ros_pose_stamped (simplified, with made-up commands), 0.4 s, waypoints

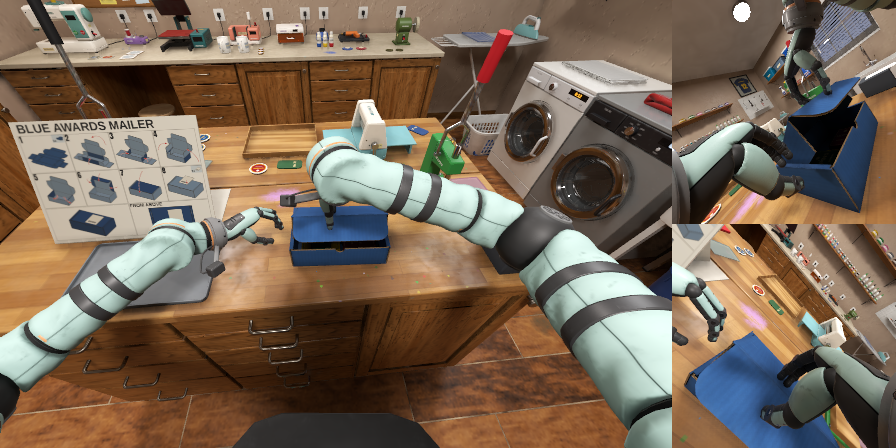R 505 15 150, -4 0 -100, 100 4 -4, 36, tips 13 15 105, 18 64 105, 4 63 105. L 503 143 98, 25 -52 -81, -72 47 -52, 24, tips 13 -21 105, 18 -58 106, 3 -57 106. Base. Head 0 42. Camera 117 2 539, 68 0 -73, 0 -100 0
right_pose: {position: {x: 0.5054, y: 0.0152, z: 0.1496}, orientation: {x: -0.694, y: -0.720, z: 0.014, w: 0.014}}
right_gripper: {position: 0.0361}
right_thumb: {thumb_x: 0.0128, thumb_y: 0.0149, thumb_z: 0.1046}
right_index: {index_x: 0.0177, index_y: 0.0638, index_z: 0.1052}
right_middle: {middle_x: 0.0037, middle_y: 0.0634, middle_z: 0.1054}
left_pose: {position: {x: 0.5033, y: 0.1429, z: 0.0982}, orientation: {x: 0.417, y: -0.856, z: 0.305, w: 0.001}}
left_gripper: {position: 0.0236}
left_thumb: {thumb_x: 0.0126, thumb_y: -0.0212, thumb_z: 0.1049}
left_index: {index_x: 0.0180, index_y: -0.0578, index_z: 0.1055}
left_middle: {middle_x: 0.0033, middle_y: -0.0572, middle_z: 0.1057}
base: {forward: 0.0000, left: 0.0000, turn_left: 0.000}
head: {pan: 0.001, tilt: 0.736}

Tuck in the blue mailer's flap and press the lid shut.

right_pose: {position: {x: 0.5044, y: 0.0144, z: 0.1496}, orientation: {x: -0.694, y: -0.720, z: 0.014, w: 0.014}}
right_gripper: {position: 0.0355}
right_thumb: {thumb_x: 0.0130, thumb_y: 0.0148, thumb_z: 0.1046}
right_index: {index_x: 0.0176, index_y: 0.0639, index_z: 0.1052}
right_middle: {middle_x: 0.0037, middle_y: 0.0632, middle_z: 0.1048}
left_pose: {position: {x: 0.5023, y: 0.1411, z: 0.0987}, orientation: {x: 0.417, y: -0.856, z: 0.304, w: 0.001}}
left_gripper: {position: 0.0242}
left_thumb: {thumb_x: 0.0125, thumb_y: -0.0213, thumb_z: 0.1049}
left_index: {index_x: 0.0182, index_y: -0.0578, index_z: 0.1057}
base: {forward: -0.0001, left: 0.0000, turn_left: 0.000}
head: {pan: 0.002, tilt: 0.739}
